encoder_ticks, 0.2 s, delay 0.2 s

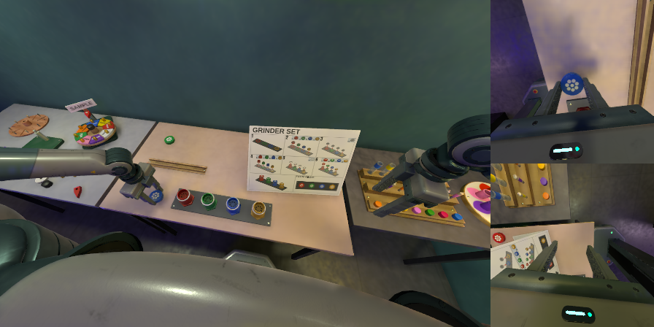R joints 93 75 -94 141 -91 88 -12, 383 -350 1052, 0 0 -100, -98 21 0, 74. L joints 81 82 -122 127 -118 59 -38, 347 452 845, 0 0 -100, 100 -1 0, 54. Torso joints 804. Base. Head 10 55. Camera 124 13 1518, 56 10 -82, 17 -98 0
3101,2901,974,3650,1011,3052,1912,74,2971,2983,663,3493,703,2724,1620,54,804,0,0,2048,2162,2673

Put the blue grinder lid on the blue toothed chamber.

3100,2900,974,3649,1011,3052,1911,74,3015,2921,733,3601,754,2849,1746,44,804,0,0,2048,2162,2673
